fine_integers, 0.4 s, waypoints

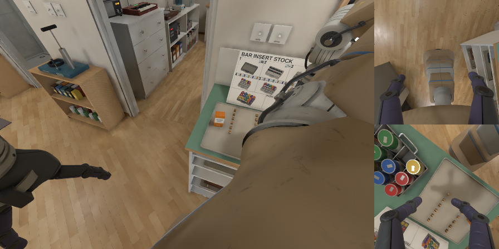R 22 -632 201, -7 5 -100, 63 78 -1, 60, tips 0 -39 146, 0 38 146. L 283 24 310, 0 0 -100, 0 -100 0, 126, tips 0 75 146, 0 -74 147. Base. Head -50 48. Camera 69 -63 609, 43 -51 -75, -77 -64 0
2212,-63172,20129,-10143,-28823,-330,6007,0,-3858,14581,0,3808,14644,28282,2427,31022,-31389,-4,39,12610,0,7456,14602,0,-7401,14657,0,0,0,-8723,8378

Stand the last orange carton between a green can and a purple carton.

17838,-60660,20118,-12931,-28288,-153,6078,0,-3912,14585,0,3841,14647,28266,2419,31031,-31395,1,31,12610,0,7455,14602,0,-7401,14657,9,7,0,-8720,8378
